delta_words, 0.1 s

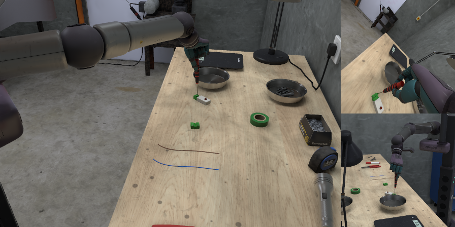R 99 492 1047, 24 97 5, 26 -11 96, 4, tips 15 34 124, 17 61 126, 7 45 62, -10 43 56, -22 42 51. Camera 1526, 0 56 83, 100 -1 0

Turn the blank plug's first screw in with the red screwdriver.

R right 1 down 5 away 1 tipaway 2 cw 11 tipleft 5 close 4t505520493i502479492m500500500r500500500l501499501
